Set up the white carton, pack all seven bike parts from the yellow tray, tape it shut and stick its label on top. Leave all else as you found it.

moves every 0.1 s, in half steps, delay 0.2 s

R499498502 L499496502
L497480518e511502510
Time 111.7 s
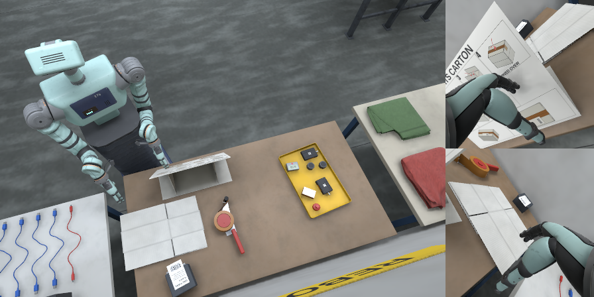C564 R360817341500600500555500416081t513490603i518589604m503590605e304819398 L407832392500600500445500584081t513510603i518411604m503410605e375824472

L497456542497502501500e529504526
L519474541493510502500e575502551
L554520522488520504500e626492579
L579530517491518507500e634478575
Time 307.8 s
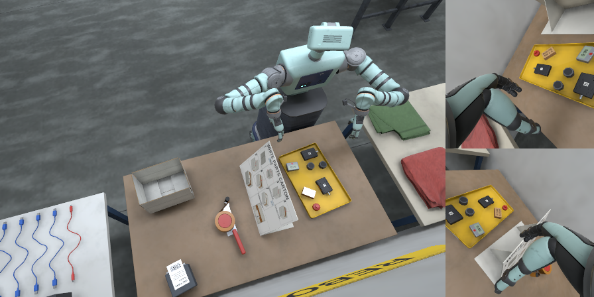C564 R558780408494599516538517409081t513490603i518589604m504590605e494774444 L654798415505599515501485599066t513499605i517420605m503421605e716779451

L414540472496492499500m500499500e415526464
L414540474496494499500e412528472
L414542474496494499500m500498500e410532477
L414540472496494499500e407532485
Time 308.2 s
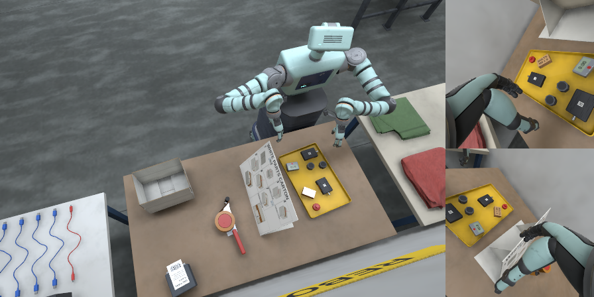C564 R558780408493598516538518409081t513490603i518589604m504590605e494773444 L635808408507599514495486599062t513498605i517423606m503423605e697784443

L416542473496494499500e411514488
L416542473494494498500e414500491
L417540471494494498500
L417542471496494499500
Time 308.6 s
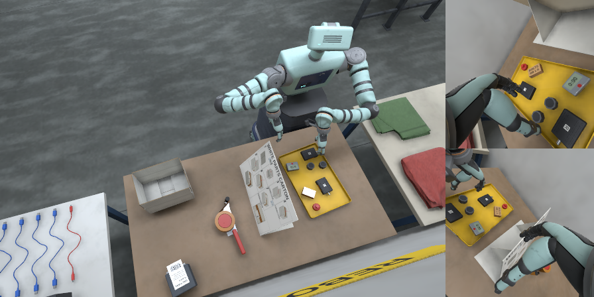C564 R558780408493598516538518409081t513490603i518589604m504590605e494773444 L616818401509599513490488599066t513500605i517422605m503421605e677786440

L424552476496494499500e412492506
L439566481496496499500e427478507
L466574489497498501500e453482506
L491572497e477490504
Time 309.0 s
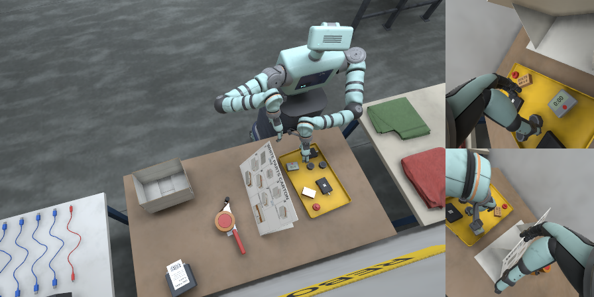C564 R557780408493598516538518409081t513490603i518589604m504590605e494773444 L598830395512599511485490598066t513500605i517422605m503421605e658785441

L503544499e490498503
hold
hold
hold
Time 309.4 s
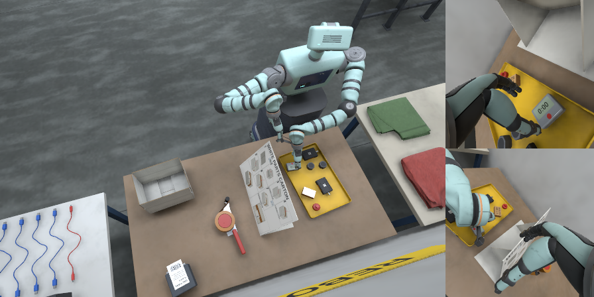C564 R558780408493598516538517409081t513490603i518589604m504590605e494773444 L595842393511599511484491598066t513500605i517422605m503421605e655783441

hold
hold
L503498503
R503498503 L505498504
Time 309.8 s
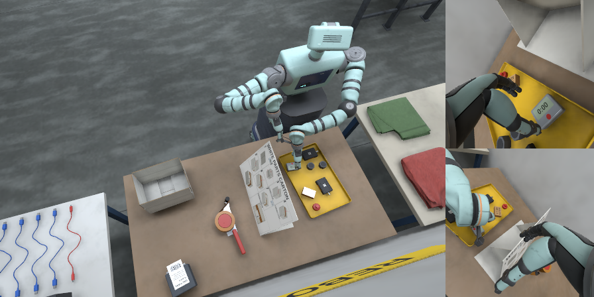C564 R558780408493598516538517409081t513490603i518589604m504590605e494773444 L595842393511599511484491598066t513500605i517422605m503421605e655783441

hold
R503496503
hold
hold
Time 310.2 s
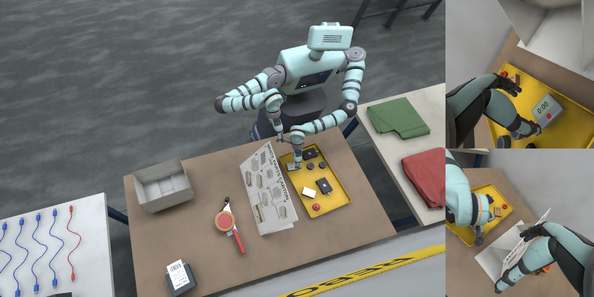C564 R558780408493598516538517409081t513490603i518589604m504590605e494773444 L595842393511599511484491598066t513500605i517422605m503421605e656784441

L505534504500502500500e496502500
L509570503500504500500e493520506
L510572502e490536511
L506562502
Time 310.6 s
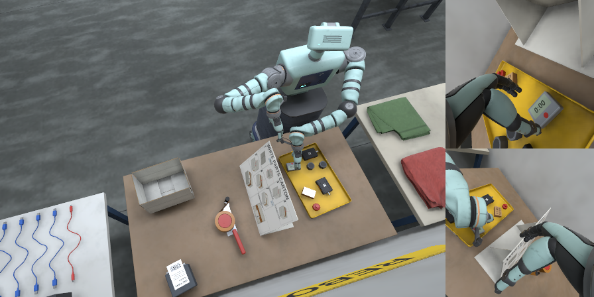C564 R558780408493598516538518409081t513490603i518589604m504590605e494773444 L596851393511599511486491599066t513500605i517422605m503421605e655785442

L503550503
L500536504
L501518503
hold
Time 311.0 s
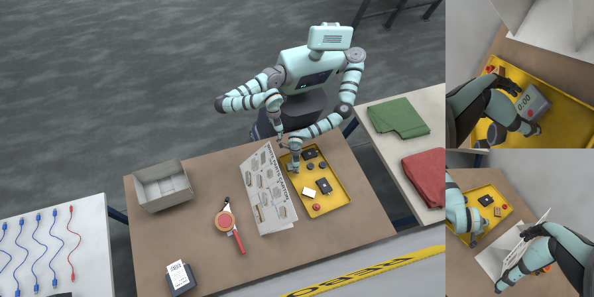C564 R558780408493598516538517409081t513490603i518589604m504590605e494773444 L597863393511599511486491599066t513500605i517422605m503421605e652792444

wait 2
Rt500505501i500494501m500494500 Lt500496500i500505500m500505500
Rt500507502i500493502m500497501 L500498504
Rt500503501i500496500m500497500 Lt500496500i500505500m500505500
Rt500502501i500497501m500498500 Lt500496500i500505500m500505500
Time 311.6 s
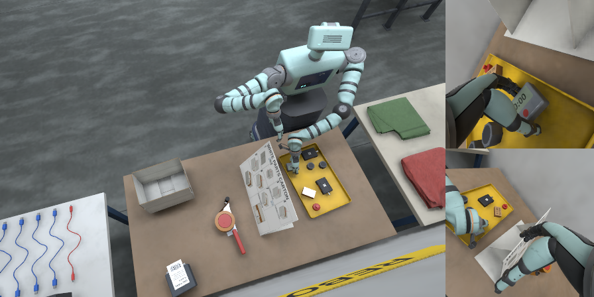C564 R558780408493598516538517409081t513492603i518586605m504587605e494773444 L597863393511599511486491599062t513498605i517424605m503424605e652793445

Rt500509502i500493501m500495500 Lt500496500i500505500m500505500
Rt500501500i500499500m500499500 Lt500496500i500505500m500505500
Rt500506501i500496500m500498500 Lt500496500i500505500m500505500
Rt500495499i500505499m500501500 Lt500496500i500505500m500505500
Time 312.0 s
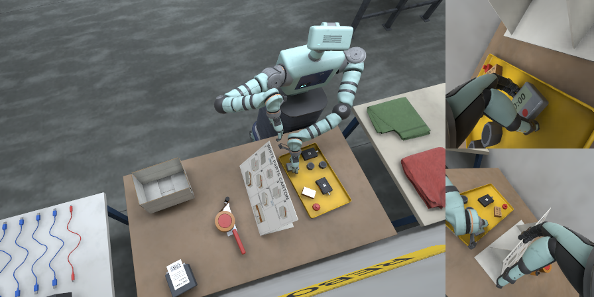C564 R558780408493598516538517409070t513499606i518579606m504583605e494773444 L597864393511599510486491599052t513494605i517429605m503430605e652793445

Rt500496499 Lt500501500i500502500m500502500
Lt500493500i500504500
Lt500484499i500508499m500504499
Lt501477497i500512498m500506498
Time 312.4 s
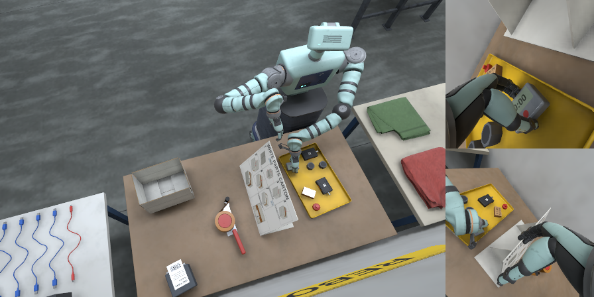C564 R558780408493598516538517409075t513496605i518583605m504583605e494773444 L596864393511599511486491599048t513493605i517432605m503433606e652793445

Lt501479497m500507498
Lt501478496i500514498m500508498
Lt501479496
hold
hold
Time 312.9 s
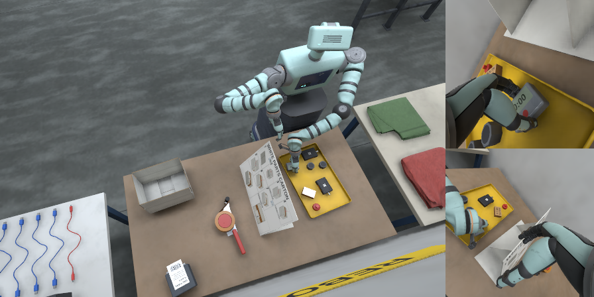C564 R558780408493598516538517409076t512495605i518584605m504584605e494773444 L596864393511599511486491599045t513490605i518433605m503433605e652793445

hold
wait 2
R515482499499492504500
R540456496497478509500
R562440489495468513500e547444436 L504480501
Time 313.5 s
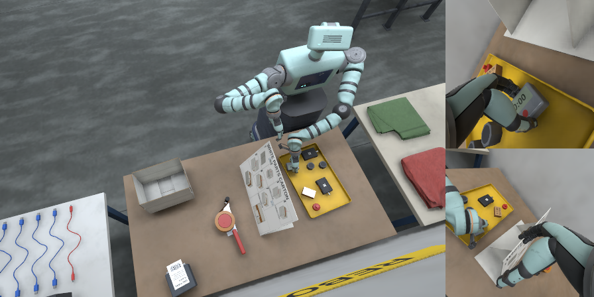C564 R559779408492598516540518410076t512495605i518584605m504584605e495771443 L596864393511599511486491599045t513490604i518433605m503433605e652793445

R575442483495466513500 L504450501
R582452475496464511500e573464423 L508426503
R588464471498464510500e578470429 L514412503499502502500
R592478466499464508500e585482433 L535414502498506506500
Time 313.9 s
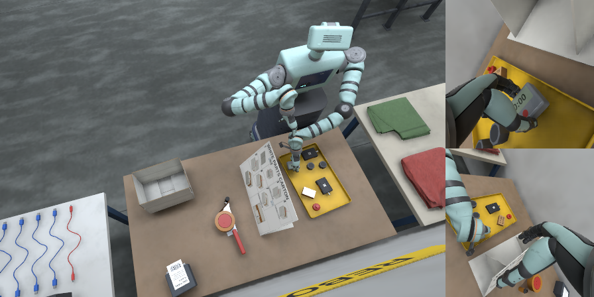C564 R574768403479597509560520422076t512495605i518584605m504584605e508759428 L597855393511599510486491599045t513490604i518433605m503433605e655788442

R596494459499466504500e593508434 L567424504498512510500
R600508456499466502500e598536436 L588430505497514514500
R598520453501466503500e604546445 L593436507497516514500
R592528453500466500500e601556457 L590434510498516512500
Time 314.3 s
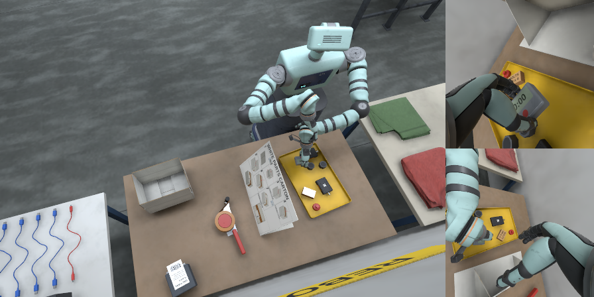C564 R594766394472596503577524441076t512495605i518584605m504584605e528759414 L609838394504600507494493600045t513490604i518433605m503433605e677778438

R586538453501466498500e597570468 L586428515498514512500
R579550455501466496500e598580479 L582426520498514510500
R576558456501466496500e595580491 L580424521499512508500
R570566460500464494500e581572500 L576422524501512509500
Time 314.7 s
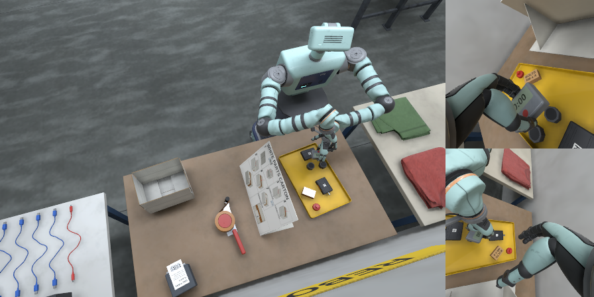C564 R613775382472596498589525463076t512495605i518584605m504584605e550772407 L628823396496600504507496600045t513490604i518433605m503433605e702771443

R561572463501464492500e569572509 L572420529502510507500
R551578466501464492500 L569420532500508506500
R544584467499462491500 L568420534500508504500
R536588471499462491500 L569420538501506503500
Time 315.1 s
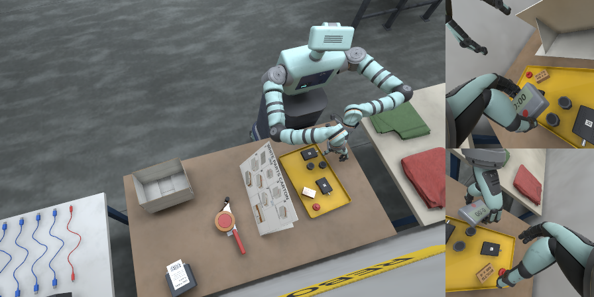C564 R628790373478597492597521489076t513495605i518584605m504584605e566786408 L644806402490599504514497599045t513490604i518433605m503433605e720763454

R529592474499464491500 L568422540504504501500
R524594477500464489500 L568426542504504500500t502479497
R518594481500464489500 L571432544506502496500
R513598483500468489500 L579442546507500494500
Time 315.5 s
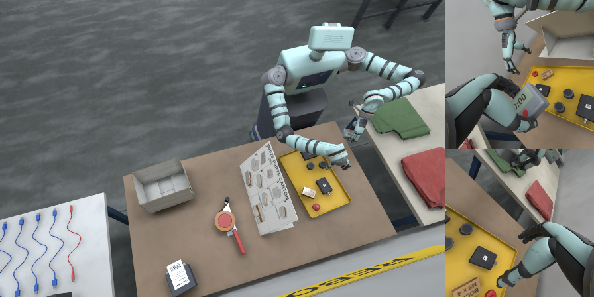C564 R636810367487598488597515518076t513495605i518584605m504584605e575797412 L659789411489599505518497598045t513490604i518433605m503433605e733753469

R509600486499472491500 L584454548510498491500
R505598491498480493500 L589470548511494487500
R499594497497490497500 L592490545515490482500
R497570503 L570500535514492484500
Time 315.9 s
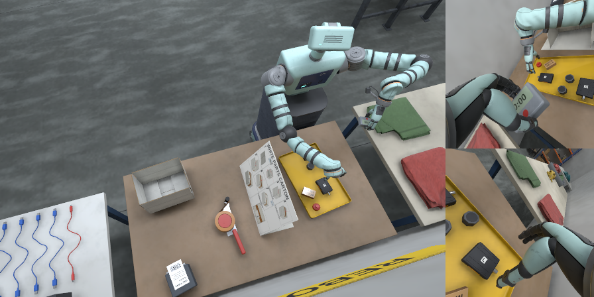C564 R639832363496599486592509538076t513495605i518584605m504584605e579802416 L678780422495599511516490598045t513491604i518433605m503433605e740747487

R497530503 L532500516507496492500
hold
hold
hold
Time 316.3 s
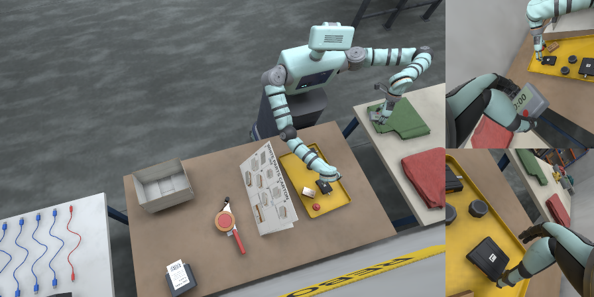C564 R639842363497599485592509539076t513495605i518584605m504584605e580805418 L688780426501599517511483598045t513491604i518433605m503433605e742746493

hold
R497496503
R495496502 L495496502
R495496502
hold
R497496503
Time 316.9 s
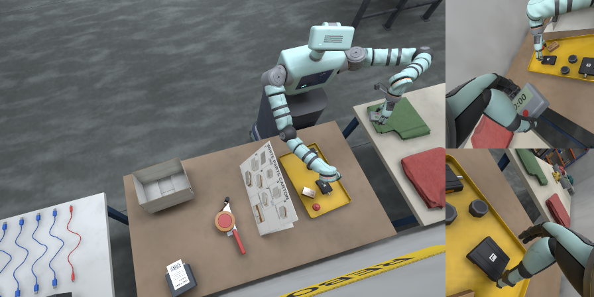C564 R639842363497599485592509539076t513495605i518584605m504584605e579805418 L688780426501598517511483598045t513491604i518433605m503433605e742746493

hold
R497502503
R497534503
R497566503
R497572503
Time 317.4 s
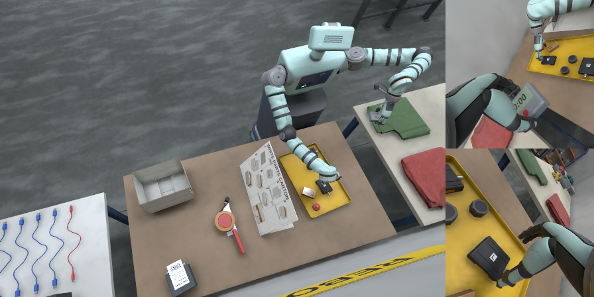C564 R638843363497599485592509539076t513495605i518584605m504584605e580806418 L688780426502598517511483598045t513491604i518433605m503433605e742746493

R497564503
R497550503
R499534504
R499518504
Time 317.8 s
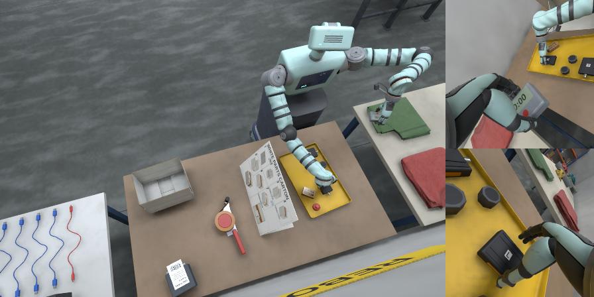C564 R638858363497599485592509539076t513495605i518584605m504584605e581807419 L688780426502598517511483598045t513491604i518433605m503433605e742746493

hold
hold
hold
Rt500502500i500497500m500497500 Lt502475495i499516497m501509498
